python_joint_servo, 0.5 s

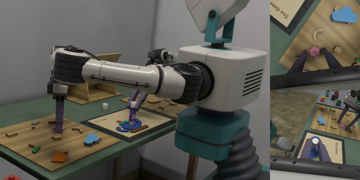R joints 77 36 -76 120 -82 56 -18, 338 70 90, -10 73 -68, 99 14 0, 23. L joints 100 52 -102 93 -84 86 -92, 496 295 19, 0 0 -100, -74 67 0, 64. Torso joints 221. Camera -374 1050 469, 57 -78 -25, -79 -60 9
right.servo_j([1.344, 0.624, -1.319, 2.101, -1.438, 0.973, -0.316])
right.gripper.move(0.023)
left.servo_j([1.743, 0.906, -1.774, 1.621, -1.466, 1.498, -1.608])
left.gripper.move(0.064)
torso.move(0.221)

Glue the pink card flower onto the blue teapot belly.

right.servo_j([1.348, 0.620, -1.323, 2.101, -1.446, 0.977, -0.309])
right.gripper.move(0.000)
left.gripper.move(0.035)
